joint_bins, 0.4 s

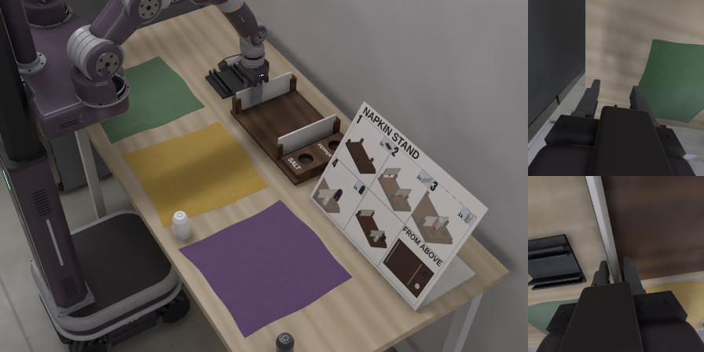R joints -6 52 31 66 -1 31 8, 513 -141 50, -1 -1 -100, 0 -100 1, 29. L joints 30 17 36 117 -1 10 -29, 300 327 144, 0 0 -100, 0 -100 0, 56. Torso joints 785. Base. Camera -323 -1549 1404, 37 59 -72, 85 -53 0

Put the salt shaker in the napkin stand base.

130 97 129 149 128 136 129 78 128 128 128 128 128 128 128 152 128 128 128 128
